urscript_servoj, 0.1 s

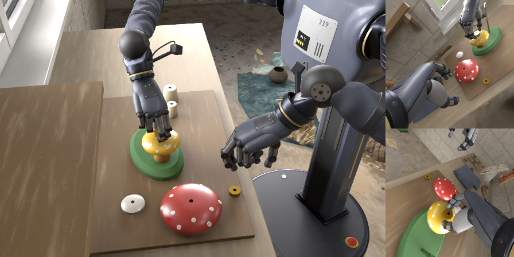R joints 92 34 -97 88 113 -52 -37, 550 -51 137, -1 0 -100, 13 99 0, 34, tips 15 23 124, 24 71 125, 6 71 125, -10 41 66, -21 40 59. L joints 66 66 -52 126 75 -75 26, 470 219 215, 0 0 -100, -86 50 0, 54, tips 15 -12 124, 23 -81 125, 6 -81 126, -10 -40 66, -21 -39 59. Torso joints 620. Base. Camera 859 674 793, -38 -67 -64, -87 50 -1
servoj([1.5980, 0.5936, -1.6962, 1.5374, 1.9703, -0.9153, -0.6403]) # right
rq_move(166) # right
set_thumb([0.015, 0.023, 0.124]) # right
set_index([0.024, 0.071, 0.125]) # right
set_middle([0.006, 0.071, 0.125]) # right
set_ring([-0.010, 0.041, 0.066]) # right
set_little([-0.021, 0.040, 0.059]) # right
servoj([1.1471, 1.1555, -0.9033, 2.1960, 1.3175, -1.3061, 0.4524]) # left
rq_move(111) # left
set_thumb([0.015, -0.012, 0.124]) # left
set_index([0.023, -0.081, 0.125]) # left
set_middle([0.006, -0.081, 0.126]) # left
set_ring([-0.010, -0.040, 0.066]) # left
set_little([-0.021, -0.039, 0.059]) # left
set_torso([0.620])
set_base([0.000, 0.000, 0.0000])

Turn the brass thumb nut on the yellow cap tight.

servoj([1.5226, 0.4852, -1.5818, 1.3175, 2.1148, -1.2159, -1.1305]) # right
set_thumb([0.015, 0.022, 0.124]) # right
set_little([-0.021, 0.039, 0.060]) # right
servoj([1.1463, 1.1566, -0.9030, 2.1951, 1.3185, -1.3047, 0.4510]) # left
rq_move(110) # left
set_index([0.023, -0.082, 0.125]) # left
set_middle([0.006, -0.082, 0.125]) # left
set_ring([-0.010, -0.041, 0.065]) # left
set_little([-0.022, -0.039, 0.059]) # left
set_base([0.000, 0.000, -0.0001])
